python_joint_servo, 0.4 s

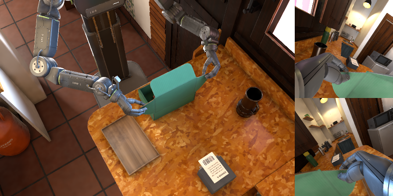R joints 48 37 -62 94 19 -26 117, 638 -48 199, 31 87 -38, 94 -33 0, 6, tips 12 29 105, 17 49 105, 4 47 106, -11 46 103, -24 49 92. L joints 18 25 7 92 63 -50 37, 622 273 202, 40 -84 -37, -90 -43 0, 4, tips 13 -31 105, 18 -47 106, 3 -47 105, -11 -48 103, -24 -49 92. Torso joints 865. Base. Camera 1149 -221 1307, -43 17 -89, 44 90 -5
right.servo_j([0.842, 0.642, -1.075, 1.633, 0.331, -0.445, 2.046])
right.gripper.move(0.006)
right.move_thumb(0.012, 0.029, 0.105)
right.move_index(0.017, 0.049, 0.105)
right.move_middle(0.004, 0.047, 0.106)
right.move_ring(-0.011, 0.046, 0.103)
right.move_little(-0.024, 0.049, 0.092)
left.servo_j([0.311, 0.432, 0.123, 1.609, 1.106, -0.875, 0.651])
left.gripper.move(0.004)
left.move_thumb(0.013, -0.031, 0.105)
left.move_index(0.018, -0.047, 0.106)
left.move_middle(0.003, -0.047, 0.105)
left.move_ring(-0.011, -0.048, 0.103)
left.move_little(-0.024, -0.049, 0.092)
torso.move(0.865)
base.move(0.000, 0.000, 0.000)

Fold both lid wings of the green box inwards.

right.servo_j([0.839, 0.639, -1.074, 1.632, 0.328, -0.446, 2.047])
right.gripper.move(0.000)
right.move_thumb(0.013, 0.032, 0.104)
right.move_index(0.017, 0.042, 0.104)
right.move_middle(0.004, 0.041, 0.105)
right.move_ring(-0.011, 0.046, 0.102)
right.move_little(-0.023, 0.050, 0.092)
left.servo_j([0.311, 0.430, 0.121, 1.610, 1.104, -0.874, 0.654])
left.gripper.move(0.000)
left.move_thumb(0.014, -0.043, 0.100)
left.move_index(0.017, -0.041, 0.103)
left.move_middle(0.003, -0.043, 0.104)
left.move_ring(-0.011, -0.045, 0.102)
left.move_little(-0.023, -0.046, 0.091)
